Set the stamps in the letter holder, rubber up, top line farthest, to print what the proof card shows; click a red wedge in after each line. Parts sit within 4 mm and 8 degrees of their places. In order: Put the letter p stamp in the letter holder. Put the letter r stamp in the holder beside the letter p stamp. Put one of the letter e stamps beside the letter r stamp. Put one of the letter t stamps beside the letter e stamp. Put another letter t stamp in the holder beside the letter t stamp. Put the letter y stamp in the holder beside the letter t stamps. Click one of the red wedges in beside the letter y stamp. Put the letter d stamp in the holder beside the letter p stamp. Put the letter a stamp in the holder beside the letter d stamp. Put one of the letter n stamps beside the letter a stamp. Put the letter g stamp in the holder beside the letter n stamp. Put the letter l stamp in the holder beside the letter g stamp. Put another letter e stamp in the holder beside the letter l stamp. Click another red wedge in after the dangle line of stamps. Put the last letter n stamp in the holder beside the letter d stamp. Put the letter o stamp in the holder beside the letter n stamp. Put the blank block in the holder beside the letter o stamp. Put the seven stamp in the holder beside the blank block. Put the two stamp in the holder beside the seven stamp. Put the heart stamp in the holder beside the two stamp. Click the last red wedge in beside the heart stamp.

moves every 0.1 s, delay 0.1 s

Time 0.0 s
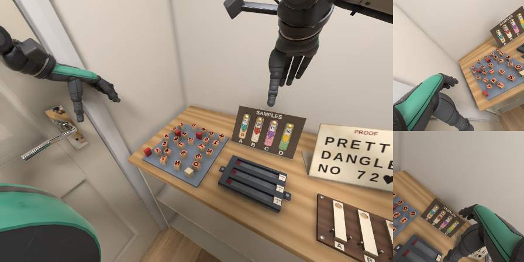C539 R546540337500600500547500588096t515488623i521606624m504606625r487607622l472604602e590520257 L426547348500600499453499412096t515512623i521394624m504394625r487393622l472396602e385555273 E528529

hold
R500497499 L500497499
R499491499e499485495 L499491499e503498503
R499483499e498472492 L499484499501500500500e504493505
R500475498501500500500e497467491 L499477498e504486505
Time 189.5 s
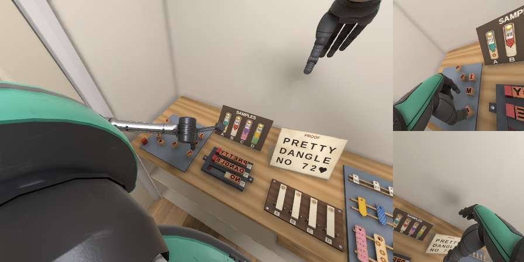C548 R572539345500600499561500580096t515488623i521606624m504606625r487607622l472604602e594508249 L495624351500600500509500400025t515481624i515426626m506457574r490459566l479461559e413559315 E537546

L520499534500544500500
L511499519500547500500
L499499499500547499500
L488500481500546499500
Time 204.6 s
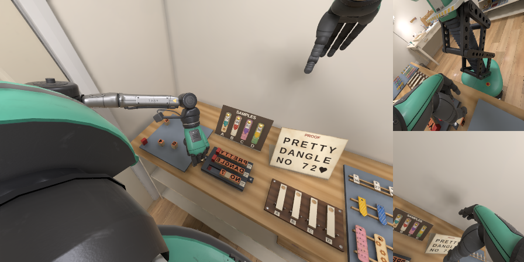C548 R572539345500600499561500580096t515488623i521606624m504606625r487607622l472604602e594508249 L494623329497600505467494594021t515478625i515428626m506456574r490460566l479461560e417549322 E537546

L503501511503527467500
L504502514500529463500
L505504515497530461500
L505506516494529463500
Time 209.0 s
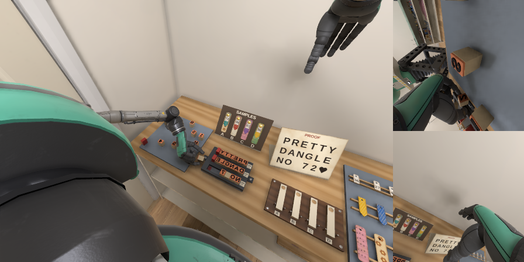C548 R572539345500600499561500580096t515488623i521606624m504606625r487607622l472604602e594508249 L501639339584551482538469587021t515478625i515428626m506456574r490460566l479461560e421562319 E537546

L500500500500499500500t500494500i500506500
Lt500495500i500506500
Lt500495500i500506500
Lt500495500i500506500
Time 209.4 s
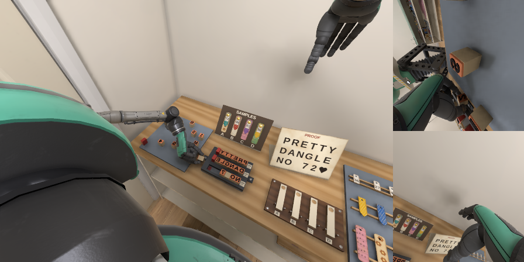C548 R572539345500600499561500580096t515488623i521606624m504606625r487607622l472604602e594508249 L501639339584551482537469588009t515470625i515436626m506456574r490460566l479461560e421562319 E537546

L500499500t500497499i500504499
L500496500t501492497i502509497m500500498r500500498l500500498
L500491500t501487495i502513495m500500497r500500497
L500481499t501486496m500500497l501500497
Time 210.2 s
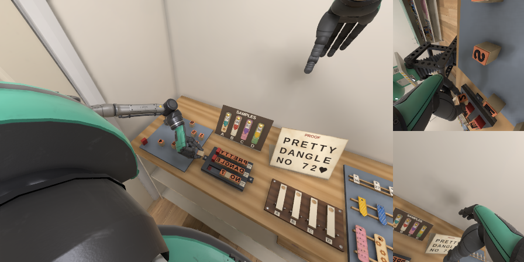C548 R572539345500600499561500580096t515488623i521606624m504606625r487607622l472604602e594508249 L501629339584552483537469588006t515469624i516439626m506456570r491460562l479460556e416556319 E537546

L498489500502488516500m500500497l500500498
L497494500502482525500m500500497r500499497l500500498
L497496500501478531500
L497496501500477535500m500500497r500499498l500499498
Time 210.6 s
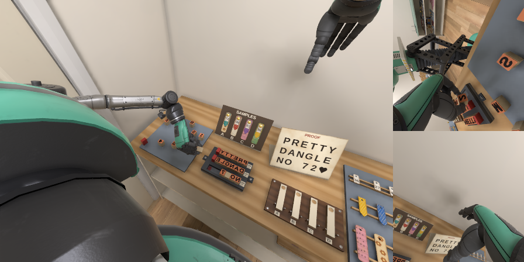C548 R572539345500600499561500580096t515488623i521606624m504606625r487607622l472604602e594508249 L500624340571571498528475593006t515469624i516439626m507456566r490460559l479460553e413549319 E537546

L498496503498477537500
L499498504496477539500
L499499505494478540500t502487496m500499499r499499499l500499499
L499500505492480540500
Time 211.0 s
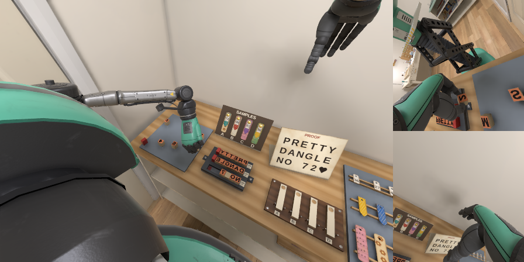C548 R572539345500600499561500580096t515488623i521606624m504606625r487607622l472604602e594508249 L497623342522597512506487599006t515468624i516439626m507456563r490459557l478459552e421553324 E537546

L499503506490482540500
L499510505490484536500r500498499e554514512
L500516504491487530500e550507509
L499521503493492520500e539504505
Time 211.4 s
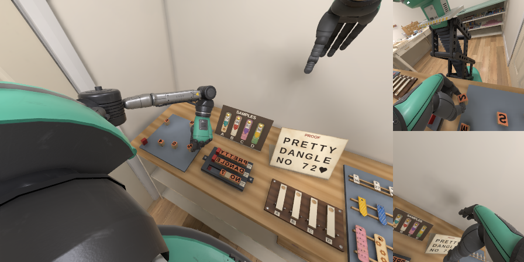C548 R572539345500600499561500580096t515488623i521606624m504606625r487607622l472604602e594508249 L494625343465594497484498599007t515468624i516439626m507455562r490458556l478459551e442560330 E537546

L499523502496496511500e528504502
L499520500499498505500e517504500
L500514500
L500508500
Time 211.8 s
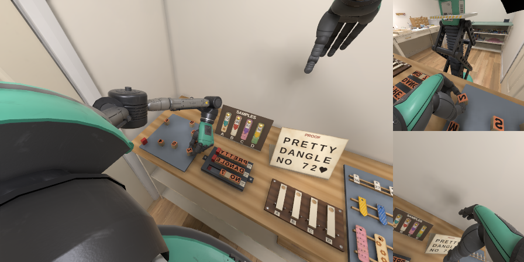C548 R572539344500600499561500580096t515488623i521606624m504606625r487607622l472604602e594508249 L493634344447583486476500597007t515468624i516439626m507455562r490457555l478458551e455562331 E537546

hold
hold
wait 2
L500501499
L500503499
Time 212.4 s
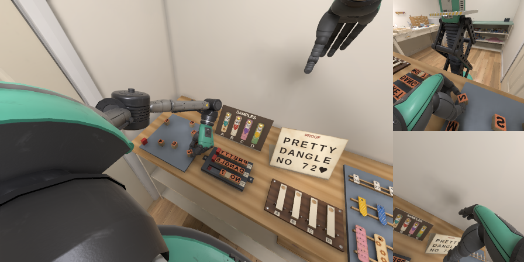C548 R572539345500600499561500580096t515488623i521606624m504606625r487607622l472604602e594508249 L493636344447584487476500597007t515468624i516439626m507455562r490457555l478458551e456563331 E537546

L500504500
L500503500
L500503500
L500502500
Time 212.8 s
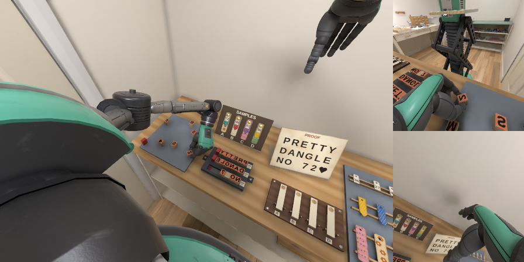C548 R572539345500600499561500580096t515488623i521606624m504606625r487607622l472604602e594508249 L493637344447584487476500597007t515468624i516439626m507455562r490457555l478458551e457563330 E537546

L500502500
L500499500
hold
L500500500
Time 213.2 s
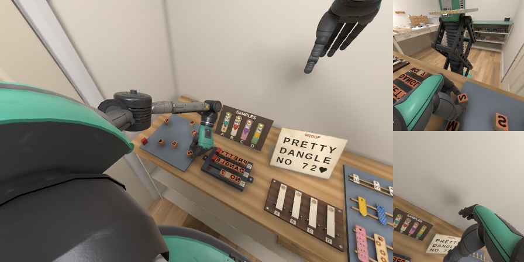C548 R572539345500600499561500580096t515488623i521606624m504606625r487607622l472604602e594508249 L493638344447584487476500597007t515468624i516439626m507455562r490457555l478458551e457564330 E537546

hold
hold
hold
Lt501493498i501507498
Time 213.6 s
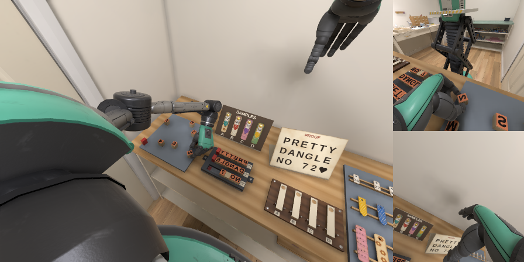C548 R572539345500600499561500580096t515488623i521606624m504606625r487607622l472604602e594508249 L493638344447584487476500597007t515468624i516439626m507455562r490457555l478458551e457564330 E537546

L500501500t500499500i500501500
Lt500501500i500499500
Lt500501500i500498500
Lt500502500i500498500
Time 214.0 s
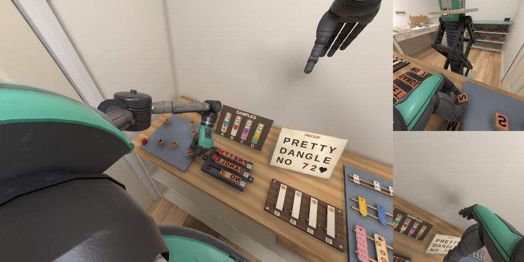C548 R572539345500600499561500580096t515488623i521606624m504606625r487607622l472604602e594508249 L493638344447584487476500597009t516470624i516438626m507455562r490457555l478458551e457564330 E537546

L500499500t500502500i500497500
L500498500t500508500i500492500m500501504r500502504l500501503
L499496500t500509500i500490500m500501506
L499494500m500500506r500502507l501502506
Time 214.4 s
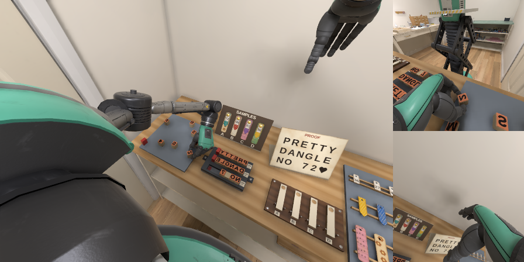C548 R572539345500600499561500580096t515488623i521606624m504606625r487607622l472604602e594508249 L493638344447584487476500597015t515474624i516433626m507455564r490457556l478459551e457564330 E537546

L500491501i499497500m500500506r500500504
L500484501m500501505r500500504l500500503
L500476500500499500500m500501504l500500502
L499473500500498500500r500500502
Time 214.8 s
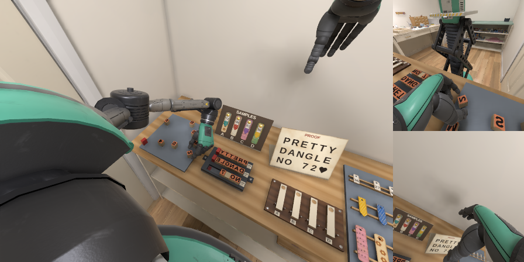C548 R572539345500600499561500580096t515488623i521606624m504606625r487607622l472604602e594508249 L493634344447584487476500597024t515480624i515426626m507456572r490459563l478461557e455562331 E537546

L499476500500495499500e487485505
L499484501500486497500r500501501l501500501e482486503
L497492501501476496500r500501501
L495497502503466494500
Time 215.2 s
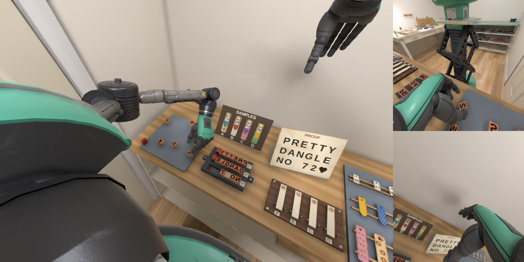C548 R572539345500600499561500580096t515488623i521606624m504606625r487607622l472604602e594508249 L493624345450585482466500594024t515481624i515426626m507457574r490459565l478461559e449556333 E537546

L494499502505459493500
L494499501507454493500
L494499500508452493500
L494499500509452495500
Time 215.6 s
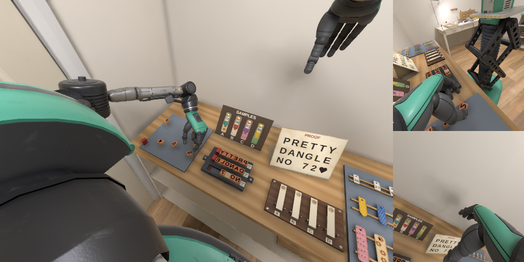C548 R572539345500600499561500580096t515488623i521606624m504606625r487607622l472604602e594508249 L492624345473590466421499561024t515481624i515426626m507457574r490460566l479461559e428552328 E537546

L495500499509454497500
L496503499509459498500
L497507499508465499500
L498510499505476500500
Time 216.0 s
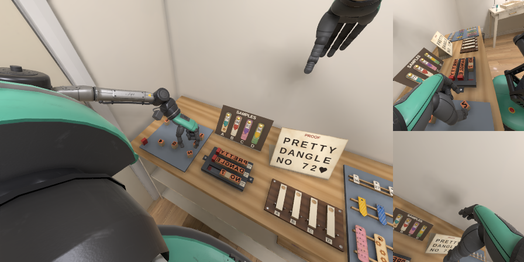C548 R572539345500600499561500580096t515488623i521606624m504606625r487607622l472604602e594508249 L491624345499595470400499499024t515481624i515426626m507457574r490460566l479461559e408540317 E537546

L499510499503486500500
L500509500
L500507500
L500504500500500500500
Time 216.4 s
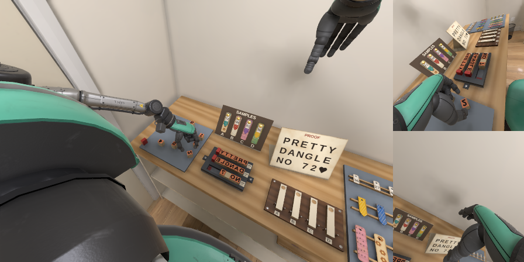C548 R572539345500600499561500580096t515488623i521606624m504606625r487607622l472604602e594508249 L490628345506597476403500475024t515481624i515426626m507457574r490460566l479461559e405536314 E537546

hold
hold
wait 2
L501504499501501500500t500495500i500507499
L501509498501502500500
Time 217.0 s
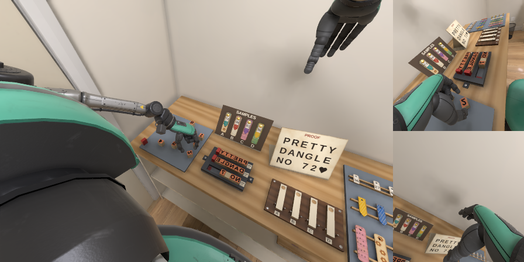C548 R572539345500600499561500580096t515488623i521606624m504606625r487607622l472604602e594508249 L490629345506597476403500475024t515480624i515426626m507457574r490460566l479461559e405537315 E537546

L501511498t499495500i500506500
L501510499500501500500t499496500i500504500
L500509500t500496500i500505500
L500507500t500496500i500506500
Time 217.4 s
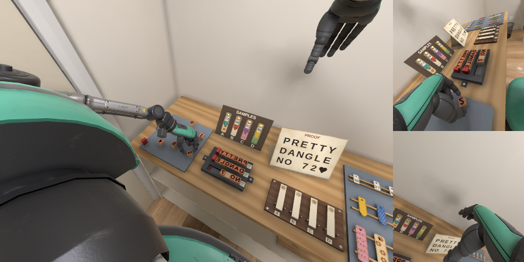C548 R572539345500600499561500580096t515488623i521606624m504606625r487607622l472604602e594508249 L491633344505597477403500477015t515475624i515433626m507457574r490460566l479461559e406539316 E537546

L500505500t500495500
L500503500t500498499i500503499
Lt501492498i501508497m500500499r500500499l500500499
Lt501487496i502513495m500500497r500500497l500500497
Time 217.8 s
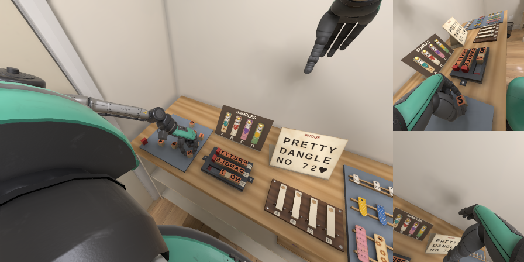C548 R572539345500600499561500580096t515488623i521606624m504606625r487607622l472604602e594508249 L491636344505597477403500477011t515472625i515436626m507457574r490460566l479461559e407540316 E537546

Lt501485496i502513496
L500499499m500500497r500500497l501499497
L500496499m500500497r500500497
L500493500i502513496m500500497l501499498
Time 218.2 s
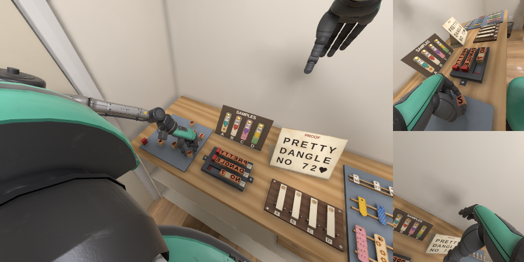C548 R572539345500600499561500580096t515488623i521606624m504606625r487607622l472604602e594508249 L491636344505597477403500477009t515471624i515438625m507456571r490460562l479460556e407540316 E537546

L500485501t502486496m500500497r500500497l500500498
L500478500
L501476499500502500500m500500497r500499497l500500498
L502478498500505500500
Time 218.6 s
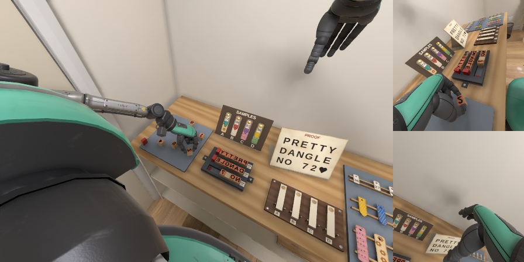C548 R572539345500600499561500580096t515488623i521606624m504606625r487607622l472604602e594508249 L491630344506597477403500477009t515471624i515437625m507456567r490460559l479460554e405537315 E537546

L505485496501512499500m500500497l500499498
L509493493501521499500
L513498490502530500500m500499498r499499499l500499499
L516499488503537500500
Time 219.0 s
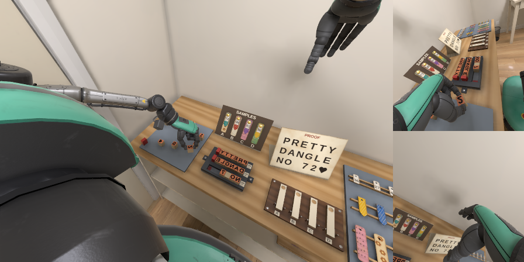C548 R572539345500600499561500580096t515488623i521606624m504606625r487607622l472604602e594508249 L493624343502597477400501495009t515471624i515437625m507456564r490459557l478459551e406537316 E537546

L516500486503540500500
L516499486503541500500r500498499
L516500486504542501500
L516499487504542502500
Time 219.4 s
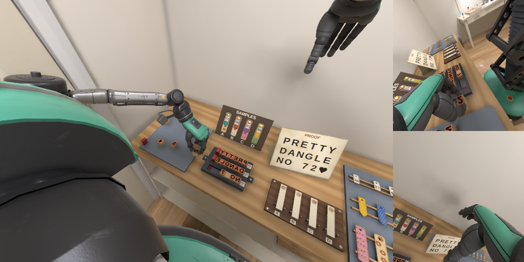C548 R572539345500600499561500580096t515488623i521606624m504606625r487607622l472604602e594508249 L499623337491598484413500550010t515471624i515437625m507455563r490458556l478458551e416547322 E537546

L515499486504541502500e537514516
L515500486505541502500
L515500486505541503500
L515500485505541503500
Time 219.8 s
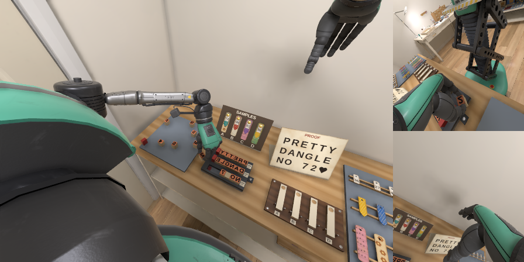C548 R572539345500600499561500580096t515488623i521606624m504606625r487607622l472604602e594508249 L506623332484599499459494591010t515471624i515437625m507455563r490457556l478458551e432554329 E537546

L516500484505541503500
L516501484506540504500
L515504486505536504500
L514508487504530503500
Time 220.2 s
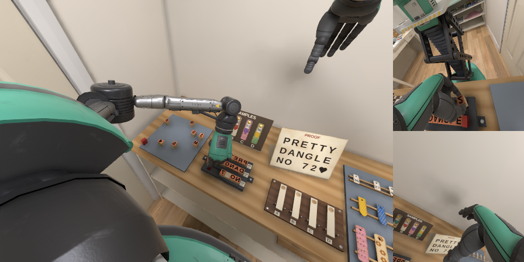C548 R572539345500600499561500580096t515488623i521606624m504606625r487607622l472604602e594508249 L513624326485597519526485596010t515471624i515437625m507455563r490457556l478458551e452558332 E537546

L511511490503520502500
L508512493502511501500
L504511496501504501500
L502508498
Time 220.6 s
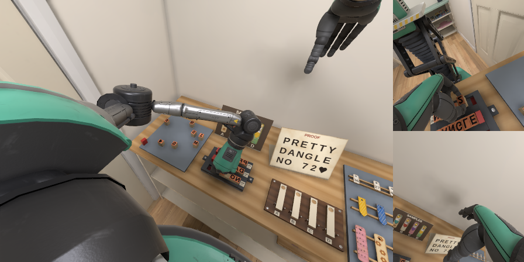C548 R572539345500600499561500580096t515488623i521606624m504606625r487607622l472604602e594508249 L517628322488596526549483585010t515471624i515437625m507455563r490457556l478458551e459560332 E537546

L501504499500500500500
hold
hold
L500500500
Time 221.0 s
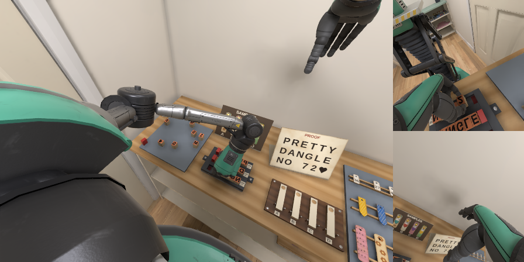C548 R572539345500600499561500580096t515488623i521606624m504606625r487607622l472604602e594508249 L518630322488596527550483585010t515471624i515437625m507455563r490457556l478458551e460561331 E537546

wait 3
L501500500499500500500
L502502501497500499500
L503503502497500499500
L502504501
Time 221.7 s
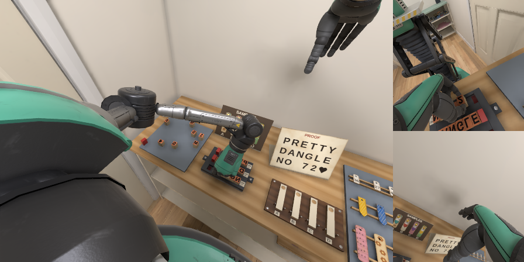C548 R572539345500600499561500580096t515488623i521606624m504606625r487607622l472604602e594508249 L519631322488596525550484585010t515471624i515437625m507455563r490457556l478458551e460562331 E537546

L501504499499500501500
L500504498499500501500
L500503498497500502500
L502503500495500503500
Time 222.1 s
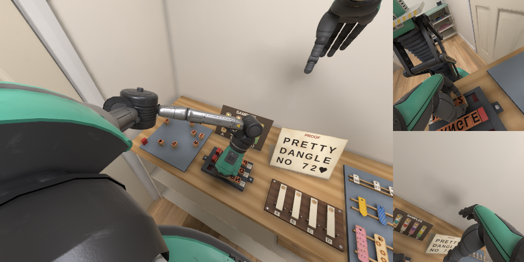C548 R572539345500600499561500580096t515488623i521606624m504606625r487607622l472604602e594508249 L519633322488597523550486585010t515471624i515437625m507455563r490457556l478458551e462563331 E537546

L503504502493500504500
L503504503492500505500
L503504502492500505500e516499499
L502502501495500503500e511496500
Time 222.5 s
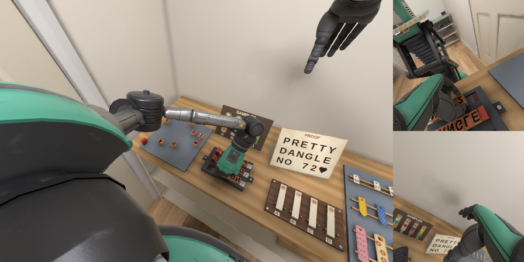C548 R572539345500600499561500580096t515488623i521606624m504606625r487607622l472604602e594508249 L520634322482597513551498586010t515471624i515437625m507455563r490457556l478458551e466564330 E537546

hold
hold
L500500500
hold
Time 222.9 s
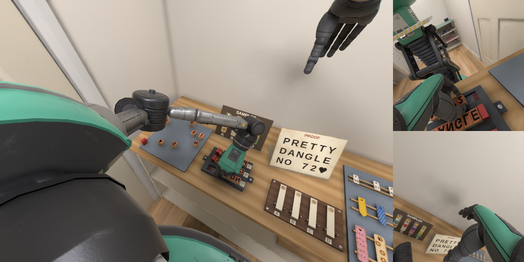C548 R572539345500600499561500580096t515488623i521606624m504606625r487607622l472604602e594508249 L520635322479597509551503586010t515471624i515437625m507455563r490457556l478458551e469563330 E537546

Lt500490497i502510497
L500501500t500497499i501504499
Lt500501500i500499500
Lt500501500
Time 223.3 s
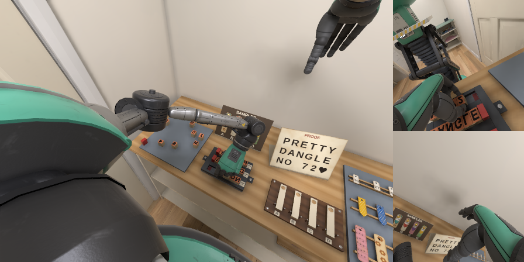C548 R572539345500600499561500580096t515488623i521606624m504606625r487607622l472604602e594508249 L520635322479597509551503586011t515472624i516437625m507455563r490457556l478458551e469563330 E537546

Lt500501500i499498500
Lt500502500i500498500
L500499499t500506500i500493500m500500502r500501501l500501501
L499498499t500510500i500492500m500501506r500501502
L499497499t500511500i500493500m499502507r500502506l501502505
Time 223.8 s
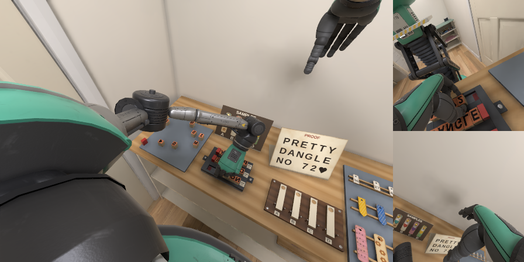C548 R572539345500600499561500580096t515488623i521606624m504606625r487607622l472604602e594508249 L520635322479597509551503586015t516474624i515433625m507455563r490457556l478459551e469563330 E537546

L500496499t499510500m499501507r500501504l501501504
L500493500t499509500m500500505r500501507l501502504e500493504
L500486501m500499504r500501505l501501503e499487507
L500480501t499506501r500501503e497487507
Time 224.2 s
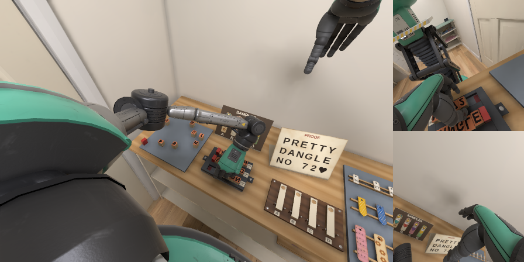C548 R572539345500600499561500580096t515488623i521606624m504606625r487607622l472604602e594508249 L520633321479597509551503586027t515483624i515426625m506457572r490459564l479461557e468560331 E537546

L498478501500498500500t500501501r500500501e493488506
L493480503500495500500t501495500r500500501l500500501e489486506
L483487510499488499500e477484507
L473494517499480498500t500496500
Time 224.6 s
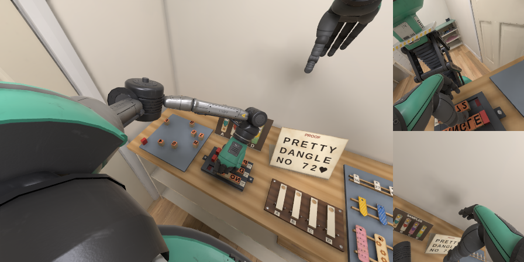C548 R572539345500600499561500580096t515488623i521606624m504606625r487607622l472604602e594508249 L519625322479597509548502588029t515485624i515426625m506456574r490460566l479462558e465556333 E537546

L461498524499472496500t500498500l500499501
L452499529499465495500
L446500532500461495500
L445500533501461495500
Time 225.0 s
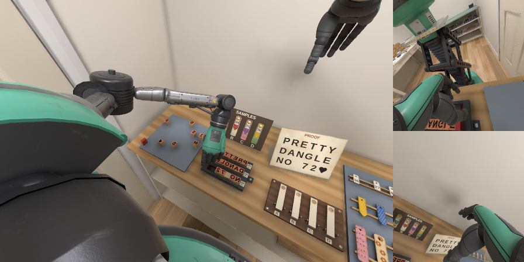C548 R572539345500600499561500580096t515488623i521606624m504606625r487607622l472604602e594508249 L504623332483599500511502599025t515481624i515426625m506456574r490460566l479461559e443551333 E537546

L445500533502461495500
L446500532503461495500
L446500532504461495500
L447501531504462496500
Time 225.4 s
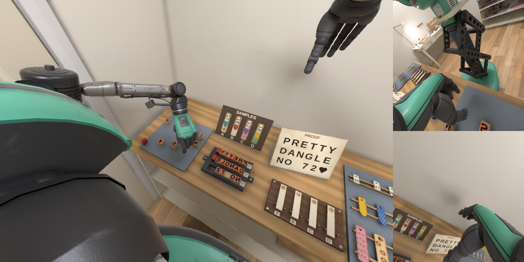C548 R572539345500600499561500580096t515488623i521606624m504606625r487607622l472604602e594508249 L478624347493600495447500585025t515481624i515426625m506456574r490460566l479461560e413541321 E537546

L453503528504466496500
L461506523504471497500
L474509515503480498500
L486510509501489499500
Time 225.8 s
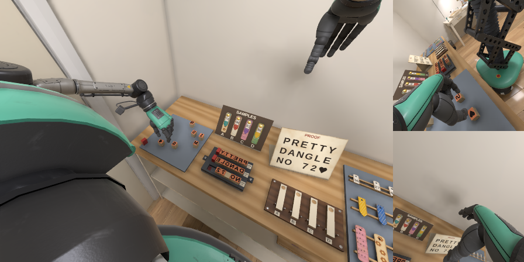C548 R572539345500600499561500580096t515488623i521606624m504606625r487607622l472604602e594508249 L461625358499600499416500554025t515481624i515426625m506456574r490460566l479461560e405535315 E537546

L494509504500496500500
L499507501
L500504499501500500500
hold
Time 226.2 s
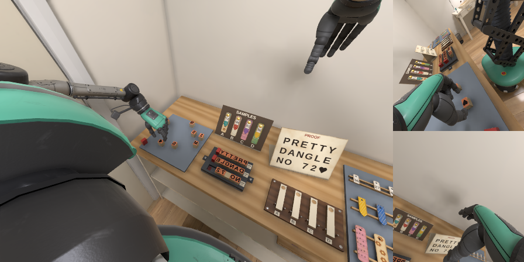C548 R572539345500600499561500580096t515488623i521606624m504606625r487607622l472604602e594508249 L457629360500600500411500546025t515481624i515426625m506456574r490460566l479461560e404535314 E537546

hold
hold
hold
L501504501t500498500i500502500
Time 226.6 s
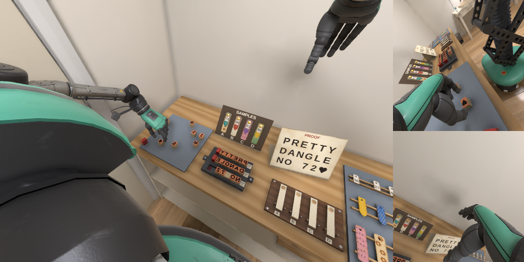C548 R572539345500600499561500580096t515488623i521606624m504606625r487607622l472604602e594508249 L456629360500600500411500546025t515481624i515426625m506456574r490460566l479461560e404535314 E537546

L500508501t500496500i500505500
L500510500t500496500
L500510500500501500500t500496500i500505500
L500509500t500496500i500505500
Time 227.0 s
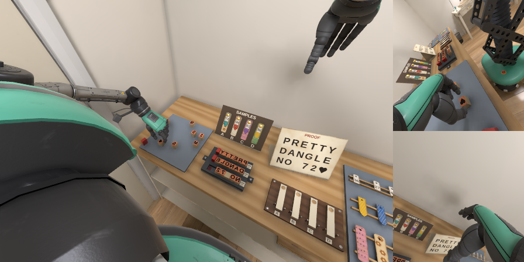C548 R572539345500600499561500580096t515488623i521606624m504606625r487607622l472604602e594508249 L457633361500600500411500546020t515477624i515430625m506456574r490460566l479461560e405536315 E537546

L500507500i500505500
L500504499t500496500i500505500
L500503499t500496500i500505500
Lt499496500i500505500
